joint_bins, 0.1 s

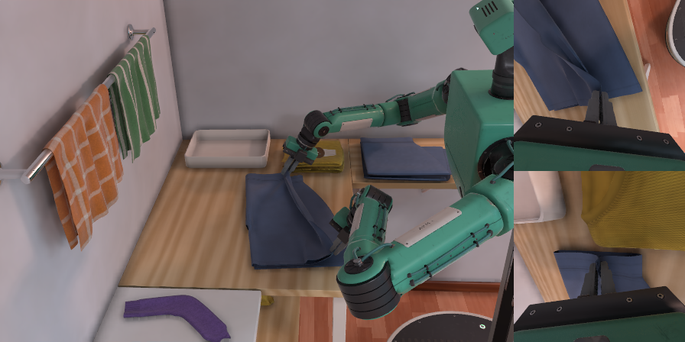R joints 23 55 -30 110 44 -71 120, 606 -375 815, 52 5 -85, -85 -7 -52, 6. L joints 75 35 -103 132 38 -76 -17, 446 56 829, 43 -20 -88, -74 48 -47, 3. Torso joints 600. Base. Camera 493 1264 1807, 11 -85 -51, -99 -10 -6

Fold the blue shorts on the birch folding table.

125 129 129 130 126 130 130 17 123 128 125 131 114 126 133 1 128 128 128 128
